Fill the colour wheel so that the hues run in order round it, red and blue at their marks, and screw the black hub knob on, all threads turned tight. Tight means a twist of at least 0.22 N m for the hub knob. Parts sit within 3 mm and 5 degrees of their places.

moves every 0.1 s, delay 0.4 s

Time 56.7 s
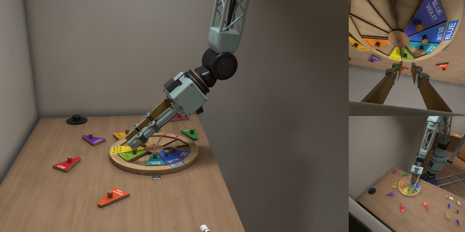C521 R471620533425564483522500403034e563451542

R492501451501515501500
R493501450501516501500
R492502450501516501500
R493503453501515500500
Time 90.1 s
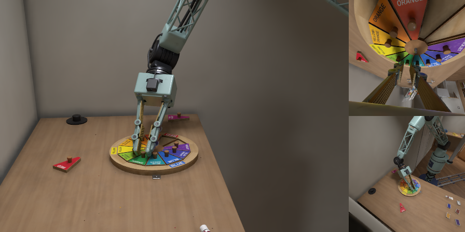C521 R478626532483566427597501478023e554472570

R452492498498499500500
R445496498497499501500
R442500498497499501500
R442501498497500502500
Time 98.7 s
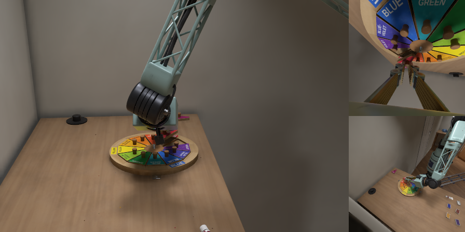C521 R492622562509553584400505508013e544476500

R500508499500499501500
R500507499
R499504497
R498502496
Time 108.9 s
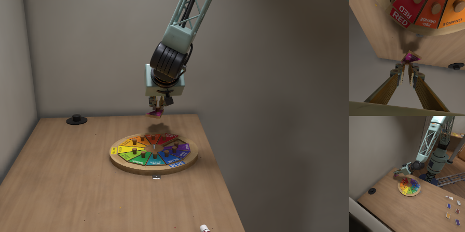C521 R487616601485565575402498482013e556457533

R505500489499480500500
R505500490499480500500
R504500490498480500500
R504500490498480500500
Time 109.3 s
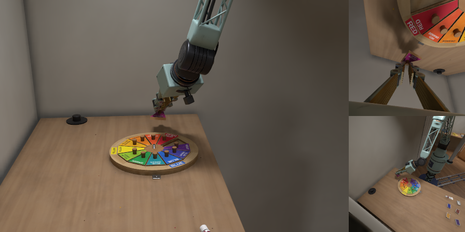C521 R489616597468566568409499459013e563450535

R504500490498480500500
R504500490498480500500
R503499491498480500500
R502499490498479500500
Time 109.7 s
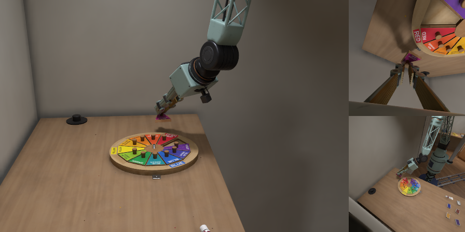C521 R491616592450566556424499435013e568446540

R503500490498479500500
R503500491498479501500
R503500491498479500500
R503499491497479500500
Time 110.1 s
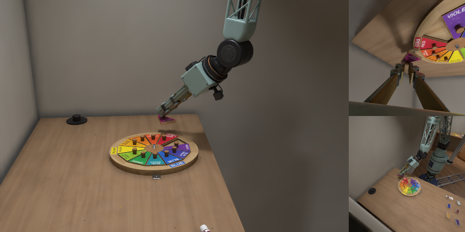C521 R493616587438567540445498416013e572444549

R502499491498478500500
R501499491498478500500
R501500491498479500500
R502499491498479500500
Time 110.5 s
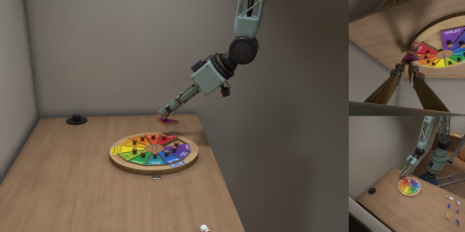C521 R495616582429568518474498403013e576442559

R502500491498479500500
R502500491498479500500
R501500491498479500500
R501500491498479500500
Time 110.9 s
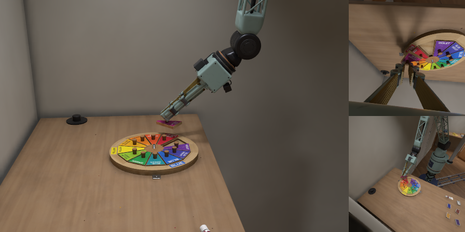C521 R496616577428569496503497400013e581442569

R501500491499480500500
R501500490499480500500
R500500490499480500500
R500500491499480500500
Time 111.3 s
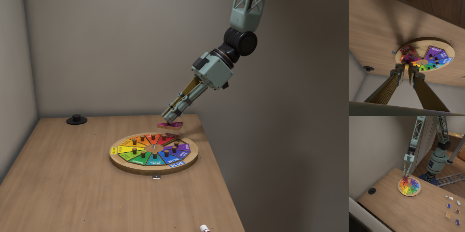C521 R498616573432569477528496404013e583444577

R501501490499480500500
R501501489499480499500
R501501488499480499500
R501503489500480500500
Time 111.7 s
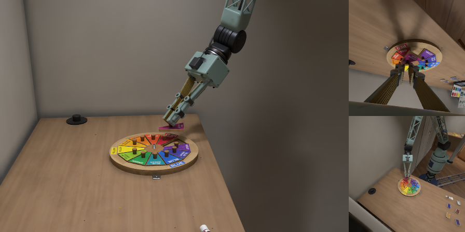C521 R499616567443570456557496418013e583447582

R501505490500480500500
R501507491500482500500
R500511495499488500500
R499512498
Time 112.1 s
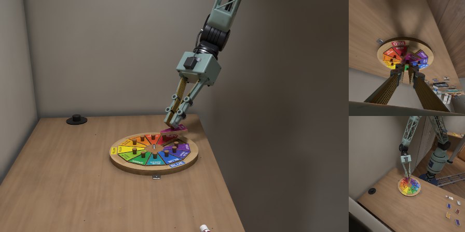C521 R500616564456570443576495435013e579451585

R500508500
R500503500
hold
hold
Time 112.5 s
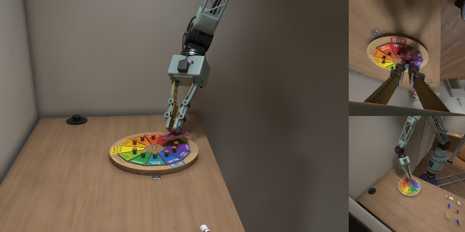C521 R500619559475570434591494459013e573458585

R499503500502500500500
R499507500
R500509499
R500507499
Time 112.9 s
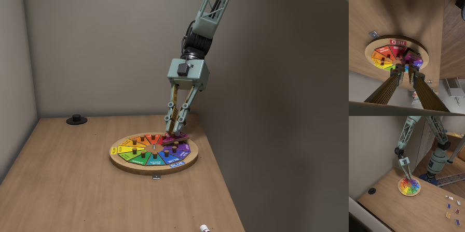C521 R500622559474570433591494459013e572460587

R498504499
R497502498
R498502498500500501500
R499502499498500503500
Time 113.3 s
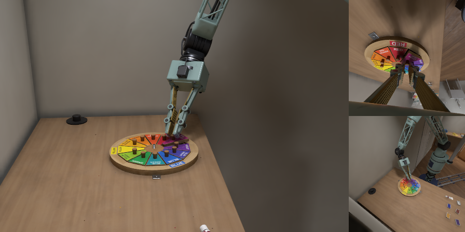C521 R500624559475571434591495459013e571460586

R500503501496500505500
R501504501496500505500
R501503501497500504500
R501502501498500503500
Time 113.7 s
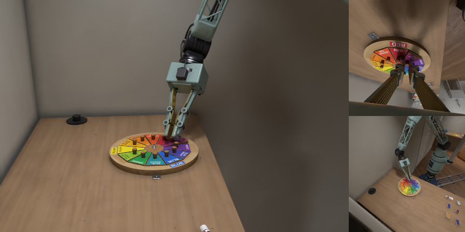C521 R499625559474571434591495459013e570461586

hold
hold
R500501500500500500510
R500501500500500500500
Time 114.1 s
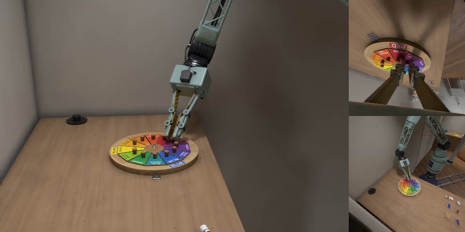C521 R500626559469566431591500459013e570464590

hold
hold
R500499500
R500493500
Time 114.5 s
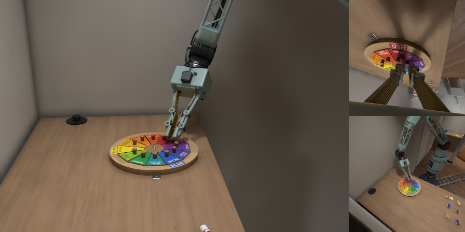C521 R500626559469564430591501459013e569465591

R499487501500501500500
R491482507500507500500
R480481513500514500529
R472485519500518500500
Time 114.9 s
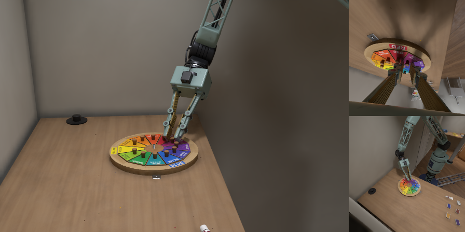C521 R500626559469565430591500460023e569465591

R467492523500519500500
R464497525500520500500
R463499525500521501500
R463500525501522501500
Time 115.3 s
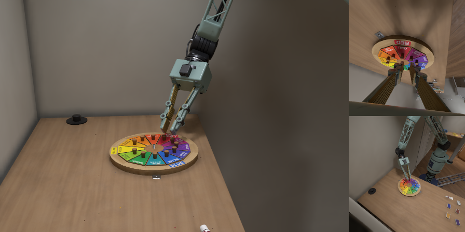C521 R496620562462565434587500451024e573460590

R463501525501522501500
R464500524501521501500
R463500525502522501500
R463500525502522501500
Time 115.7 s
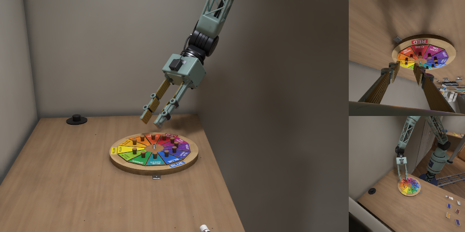C521 R482618572447565445571499429052e574459589

R463500524502522501500
R463500526502522501500
R463500525502522501500
R462500525502523501500
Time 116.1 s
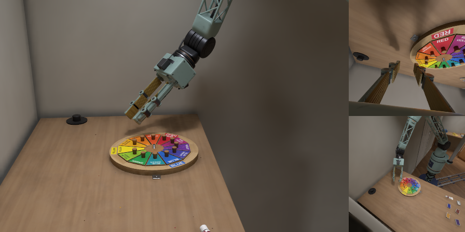C521 R467618582433565463548498412052e571459585

R462501524502523501500
R463499523502522501500
R464500523502521500500
R468499521502520500500
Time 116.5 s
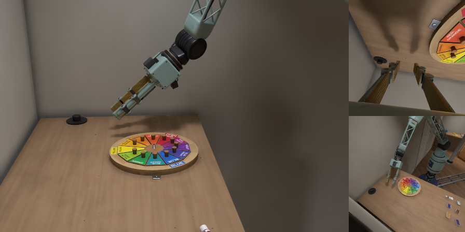C521 R453618592426565481524499403052e567461580

R471500519502518501500
R474500517502516501500
R476501515502514501500
R479500512502512501500
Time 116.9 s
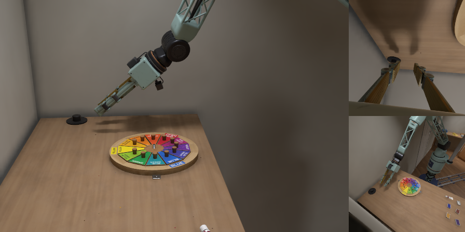C521 R436618603424565505492498400052e560465573

R482501512502511500500
R483502511502511500500
R482502510502511501500
R483504511501510501500
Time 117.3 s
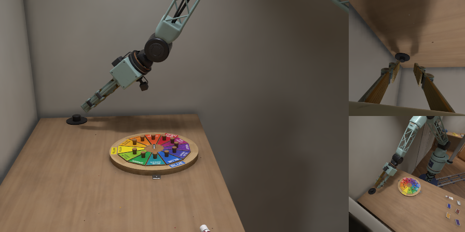C521 R425618610427565521471499404052e555469568

R484505511501510500500
R484505510501510500500
R487508507502509500500
R490511507502508501500
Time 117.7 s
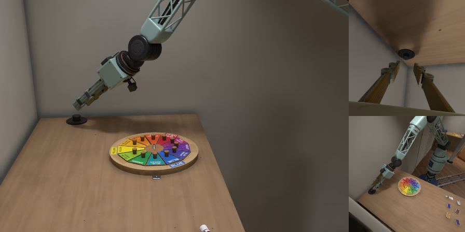C521 R417618615431565532458499409052e550474564

R495508504501505501500
hold
hold
hold
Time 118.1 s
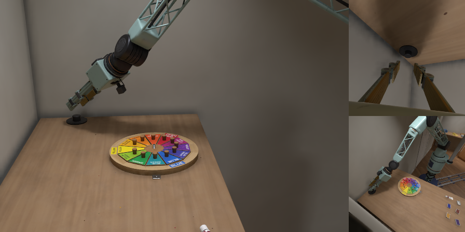C521 R411620619436565540447500415052e545481562

R499508499501501500500
R499515499
R499520499
R500517500
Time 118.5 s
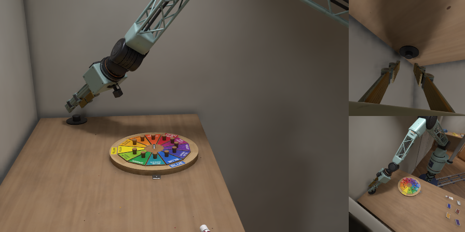C521 R410622620437565543443500418052e543484561

R500513500
R500508500
hold
hold
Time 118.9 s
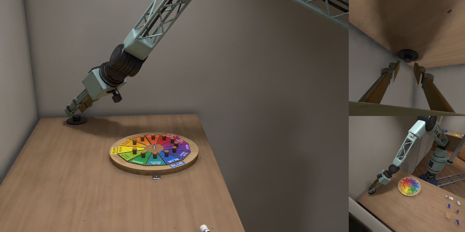C521 R409626620438565544442500418052e541488561

hold
R500500500500500500460
R500500500500500500460
R500500500500500500460
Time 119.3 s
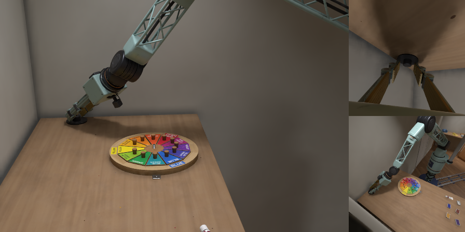C521 R409631620438564545442500418052e539490561

R500500500500500500460
R500500500500500500469
hold
hold
hold
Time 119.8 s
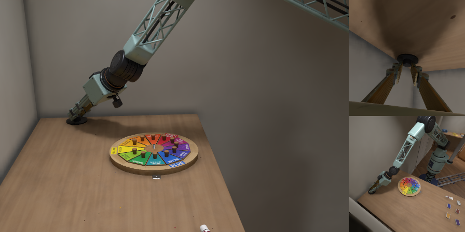C521 R409631620438564545442500418031e539490561

R500494500
R500486500
R504475497500498500500
R510469491500497500500
R522473480499495500500
R533482470499494499500
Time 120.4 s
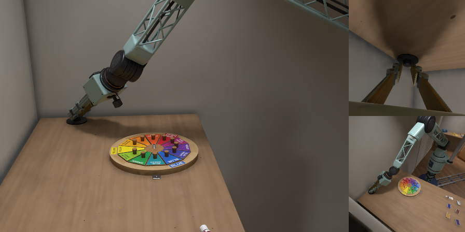C521 R409631620438564545442500418030e540490561

R539491465500493499500
R541497463500493499500
R542501463499494499500
R542502462499493498500
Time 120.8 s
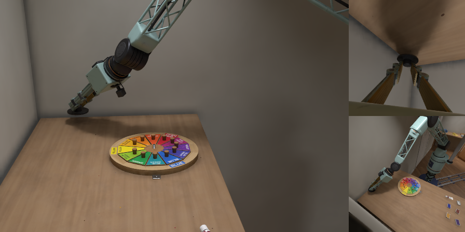C521 R414619616435564542446500416030e546479559

R541501462499493498500
R541501462499493498500
R541502463499493498500
R541502463499492498500
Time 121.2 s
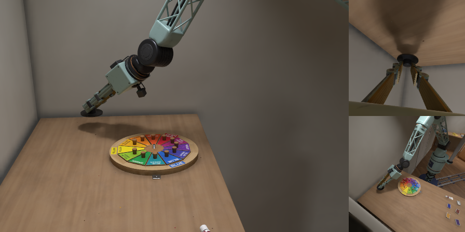C521 R430616600431562536454500411030e553466554

R541501462499492499500
R541501462499493499500
R541501462499493499500
R540502462499492498500
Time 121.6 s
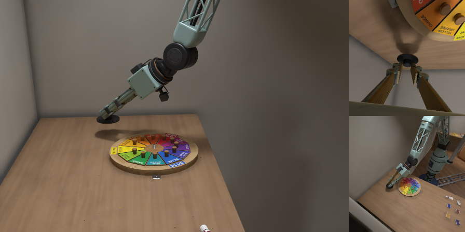C521 R445616586428563530462501407030e559457549

R540501462499492499500
R540503463499492499500
R536504467499493499500
R530506471499494499500
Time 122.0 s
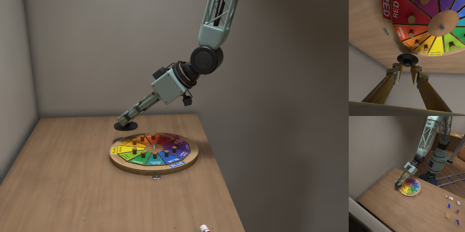C521 R465617569426563522472501404030e563451543

R520509480499495499500
R511510489
R504507496
hold
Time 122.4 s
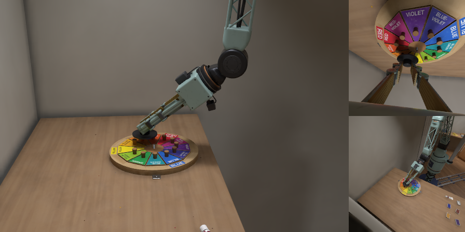C521 R479617555424564515481501402030e566447538

R501500500
hold
hold
hold
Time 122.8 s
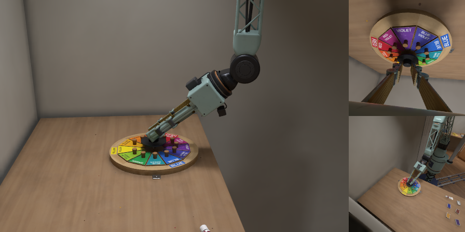C521 R486620547424564511486500401030e564449537

R500502500
R500504500
R500506500
R500506500
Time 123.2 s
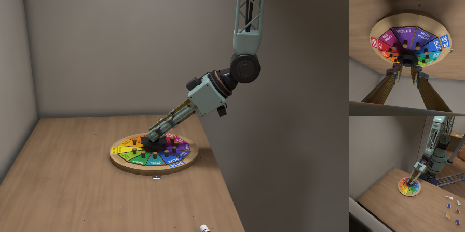C521 R487620547424564510487500401030e565449537

R500506500
R500507500
R500506500
R500505500
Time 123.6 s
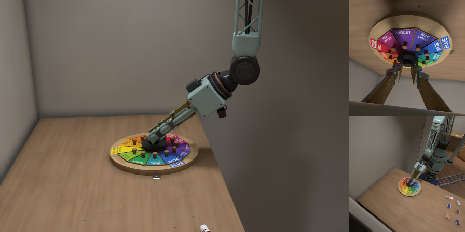C521 R487622547424564510487500401030e563450537

hold
R500502500
hold
hold
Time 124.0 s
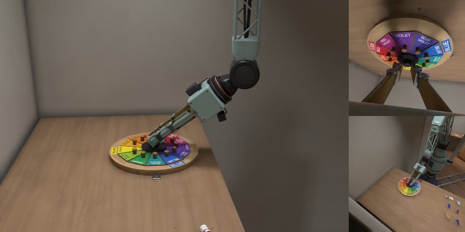C521 R487625547424564510487500401030e561452537

R500502500500500499522
hold
hold
hold
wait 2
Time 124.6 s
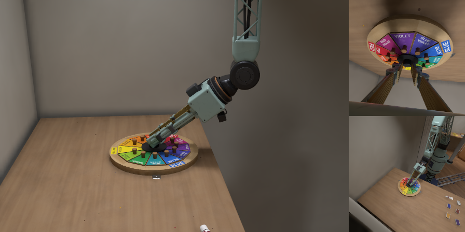C521 R487625547424564510487500401038e561453537

R499499500500500496500
R498497500499500490500
R499494500498500484500
R500495500497500481500
R499495500497500481500
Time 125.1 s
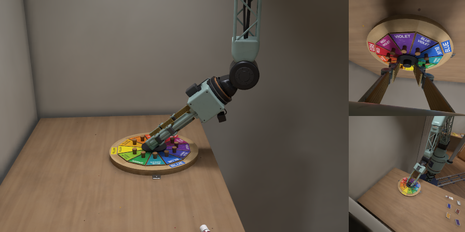C521 R487625547424565510487500401052e561453537

R499497501498500481500
R500497501498500481500
R500497500498500481500
R500498500498498482500
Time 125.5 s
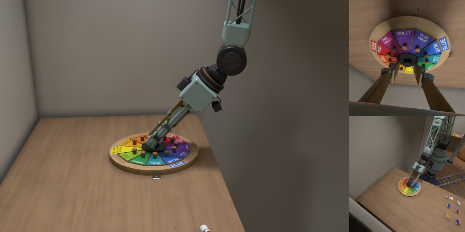C521 R486624547435575509487500401052e569444536

R499499500499496483500
R499500501500493485500
R499501501501490487500
R499504500501487489500
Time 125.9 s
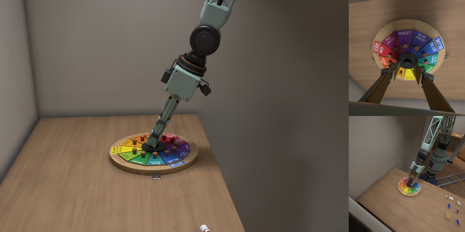C521 R486623547457590506487500401052e573440536

R498506500501486489500
R498505501501486489500
R498504500500487489500
R499504500500490491500
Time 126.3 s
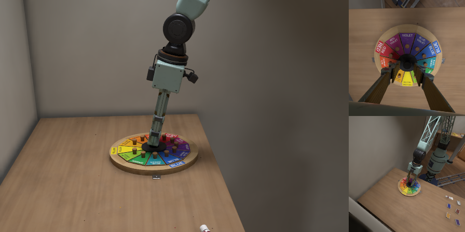C521 R486622547478598502494501400052e570443537

R499502500
R500501500500499499500
hold
R500500500
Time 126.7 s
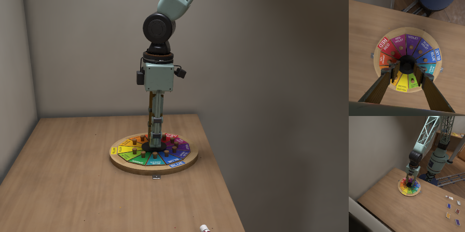C521 R485624548496600500517501402052e564449537

R500501499
R500503499
R500504499500500501460
R500503500500500501460
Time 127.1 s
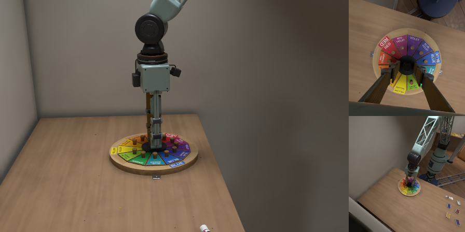C521 R485625548500600500521500402052e562451537

R500500500500500500460
R499500500500500500460
R499500500500500500465
hold
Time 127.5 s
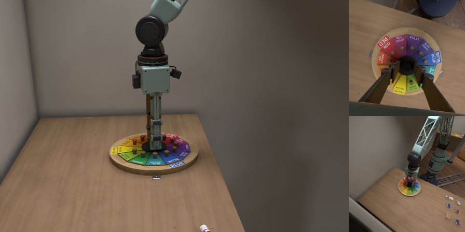C521 R485626547500600500521500402052e562452537

hold
R500501500
hold
hold
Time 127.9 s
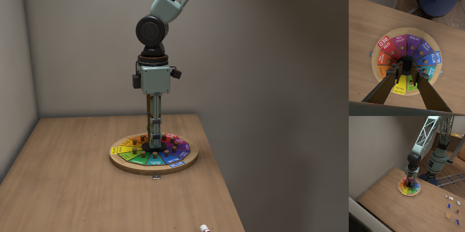C521 R485626547500600500521500402030e562452537

R500502500500517500500
R500502500500534500500
R500501500500541500500
R500501500500541500500
R500501500500542500500
R500501500500542500500
R500501500500541500500
